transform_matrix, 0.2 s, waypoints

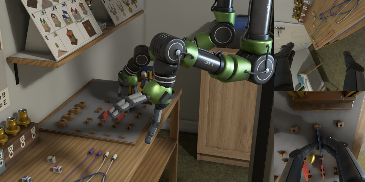R 459 -273 42, -5 2 -100, -94 35 5, 0, tips 0 -8 145, 12 8 147, -12 9 146. L 461 419 272, 65 29 -71, -65 -29 -71, 126, tips 0 75 145, 12 -74 147, -12 -74 147. Base. Camera 480 1457 790, -3 -93 -37, -100 3 0
right matrix: -0.347 -0.936 -0.051 0.459 -0.938 0.347 0.021 -0.273 -0.002 0.055 -0.998 0.042; gripper: 0.000; thumb: 0.000 -0.008 0.145; index: 0.012 0.008 0.147; middle: -0.012 0.009 0.146
left matrix: 0.407 -0.647 0.645 0.461 -0.914 -0.289 0.286 0.419 0.002 -0.706 -0.709 0.272; gripper: 0.126; thumb: 0.000 0.075 0.145; index: 0.012 -0.074 0.147; middle: -0.012 -0.074 0.147
base: 0.000 0.000 0.000

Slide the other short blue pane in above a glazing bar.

right matrix: -0.451 -0.891 -0.044 0.456 -0.892 0.450 0.034 -0.279 -0.010 0.054 -0.998 0.083; thumb: 0.000 0.000 0.141; index: 0.012 0.000 0.143; middle: -0.012 0.003 0.143
left matrix: 0.397 -0.652 0.646 0.461 -0.918 -0.282 0.280 0.420 0.000 -0.704 -0.710 0.272
